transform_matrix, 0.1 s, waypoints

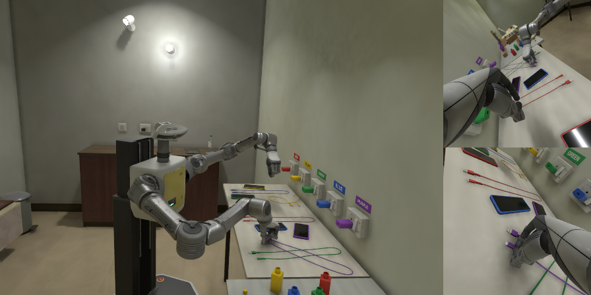R 614 -24 0, -2 -2 -100, 36 93 -2, 0, tips 19 44 120, 20 59 121, 7 48 68, -11 46 60. L 544 370 202, 5 -8 -100, -49 87 -9, 0, tips 18 -41 122, 19 -61 124, 7 -47 81, -11 -44 71. Base. Camera 830 -1291 690, -33 92 -19, 94 35 4
right matrix: -0.931 0.363 -0.017 0.614 0.364 0.931 -0.019 -0.024 0.009 -0.024 -1.000 0.000; gripper: 0.000; thumb: 0.019 0.044 0.120; index: 0.020 0.059 0.121; middle: 0.007 0.048 0.068; ring: -0.011 0.046 0.060
left matrix: -0.869 -0.493 0.047 0.544 -0.495 0.865 -0.079 0.370 -0.002 -0.092 -0.996 0.202; gripper: 0.000; thumb: 0.018 -0.041 0.122; index: 0.019 -0.061 0.124; middle: 0.007 -0.047 0.081; ring: -0.011 -0.044 0.071
base: 0.000 0.000 0.000

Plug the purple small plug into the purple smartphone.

right matrix: -0.931 0.364 -0.015 0.614 0.365 0.931 -0.023 -0.025 0.006 -0.027 -1.000 0.001; thumb: 0.022 0.070 0.105; index: 0.025 0.034 0.103; ring: -0.011 0.047 0.060
left matrix: -0.862 -0.505 0.048 0.544 -0.507 0.859 -0.075 0.370 -0.003 -0.089 -0.996 0.202; thumb: 0.018 -0.040 0.122; index: 0.019 -0.061 0.123
